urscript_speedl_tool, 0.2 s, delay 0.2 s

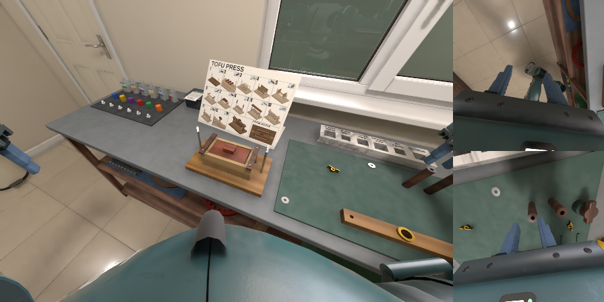R 625 342 284, -1 100 0, 93 1 -37, 34. L -452 261 183, 1 100 0, 87 0 50, 60. Base. Camera 479, 0 72 69, 100 0 0

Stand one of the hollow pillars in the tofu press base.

speedl(in_tool([0.000, 0.000, 0.000, 0.00, 0.00, 0.00]), a=5) # right
rq_move(176) # right
speedl(in_tool([0.000, 0.000, 0.000, 0.00, 0.00, 0.00]), a=5) # left
rq_move(117) # left
set_base([0.000, 0.000, 0.00])
